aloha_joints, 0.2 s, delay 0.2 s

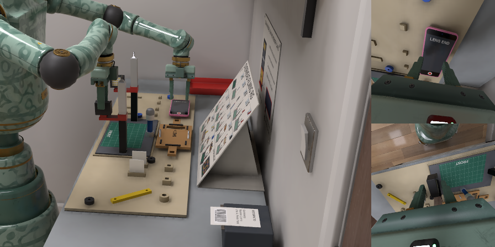R joints 81 35 -83 124 118 -116 126, 363 -113 182, -1 0 -100, 0 100 0, 39. L joints 71 38 -76 58 112 -89 -46, 575 297 64, 0 -21 -98, 100 1 0, 48. Torso joints 357. Base. Camera 655 -1549 741, -3 92 -39, 100 5 4
[1.244, 0.656, -1.325, 1.019, 1.950, -1.553, -0.804, 0.43, 1.419, 0.619, -1.453, 2.156, 2.067, -2.032, 2.193, 0.35, 0.357, 0.000, 0.000, 0.000]

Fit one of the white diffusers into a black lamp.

[1.244, 0.657, -1.325, 1.021, 1.950, -1.553, -0.804, 0.43, 1.432, 0.619, -1.447, 2.161, 2.089, -2.041, 2.203, 0.35, 0.357, 0.000, 0.000, 0.000]
